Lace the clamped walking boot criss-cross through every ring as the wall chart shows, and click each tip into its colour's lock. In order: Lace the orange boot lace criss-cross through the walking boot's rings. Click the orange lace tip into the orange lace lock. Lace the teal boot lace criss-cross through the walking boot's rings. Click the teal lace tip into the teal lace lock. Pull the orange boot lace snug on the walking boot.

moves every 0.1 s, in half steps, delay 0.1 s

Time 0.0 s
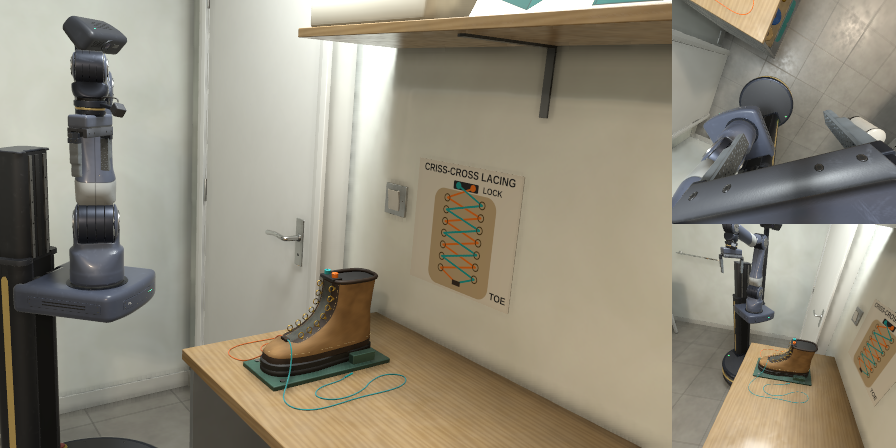C512 R362560608499600500483499402110e336513687

hold
B500498501
B501494504
B501487508
B502480512
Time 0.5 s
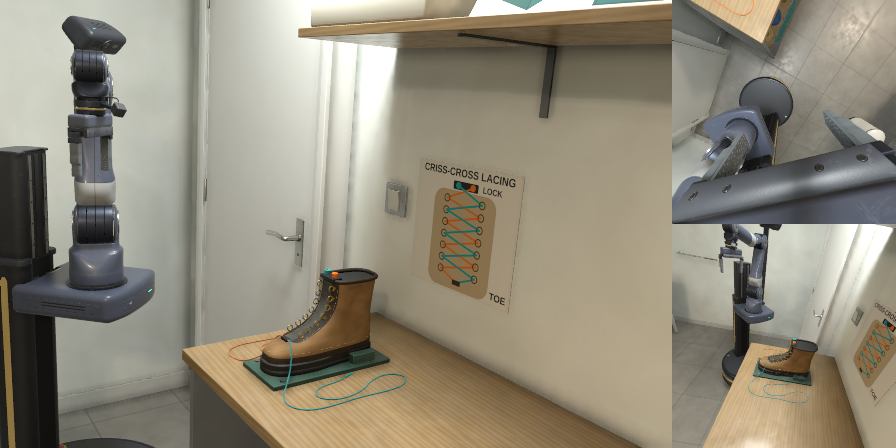C512 R363559606499600499484499401110e336513684

B503474516
B504469520
B504463523
B505457527
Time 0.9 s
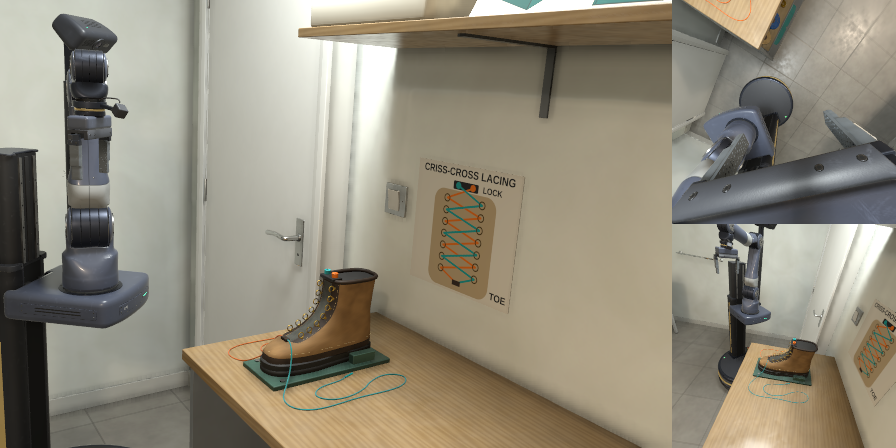C512 R367559595499600499490499401110e335513671

B506453530
B507449533
B508444535
B508440538
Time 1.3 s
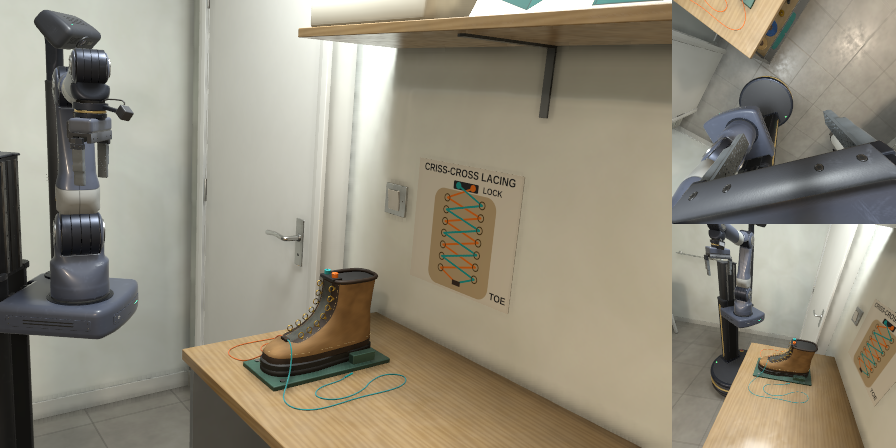C512 R375559577499600499500499400110e335513649

B509437540
B509434542
B509431543
B510430544
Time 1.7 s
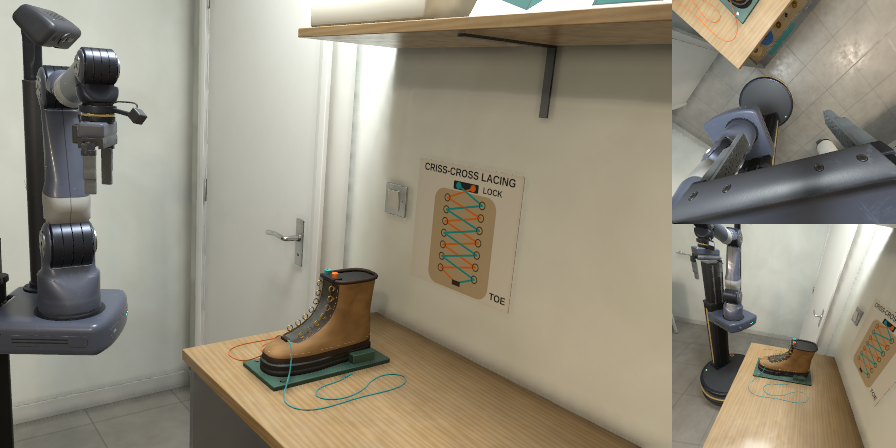C512 R386559557499600499511499401110e338513629

B510430545
B510430545
B510429545
B510430545
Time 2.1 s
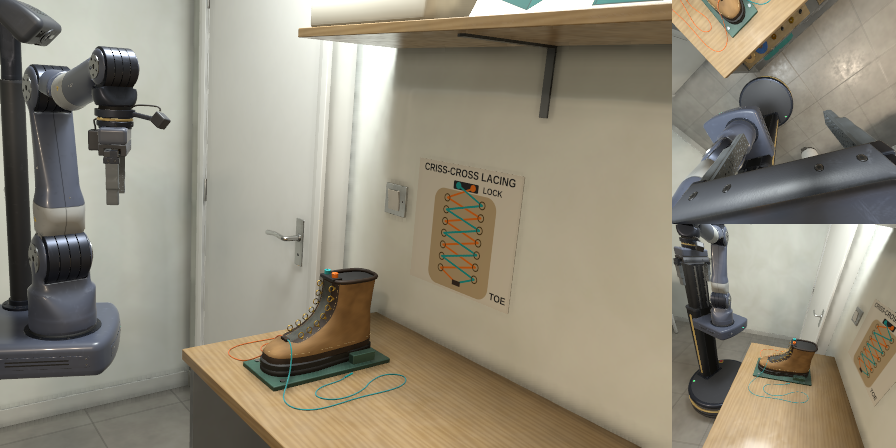C512 R402559535499600499524499403110e345513600

B510431544
B509433542
B509436541
B508438540
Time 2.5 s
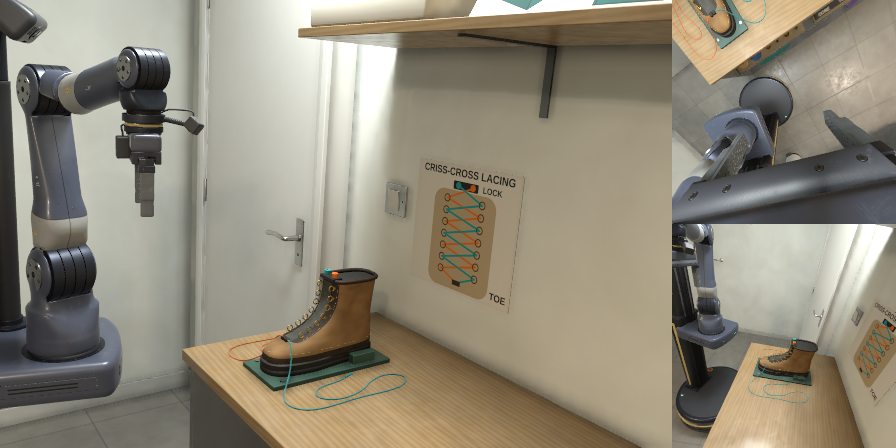C512 R423560514499600499539500408110e358513566

B508441537
B507445534
B507450531
B506455529
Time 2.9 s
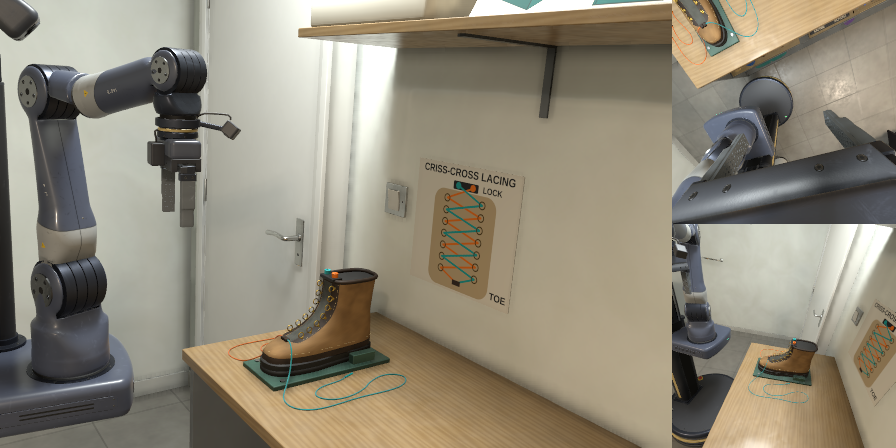C512 R440560501500600499548500412110e370513546

B505460526
B504465522
B503471518
B502477515
